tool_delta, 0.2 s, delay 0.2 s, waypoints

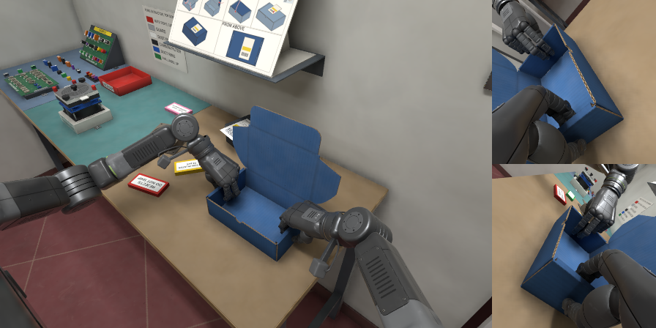R 92 605 450, -10 95 29, -70 -27 66, 5, tips 17 40 122, 24 59 125, 7 60 125, -10 42 53, -22 42 51. L -78 611 598, 9 99 14, -77 -2 63, 5, tips 15 -34 123, 22 -54 124, 6 -55 123, -10 -43 54, -22 -41 51. Base. Camera 643, -2 64 77, 100 3 0

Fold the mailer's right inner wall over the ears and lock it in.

R504496520517502498496t500513495i498491497m499492497r500501503l501500500 L505500512500503500496t502483494i500504498m500503498r500501502l500500500 B500500501
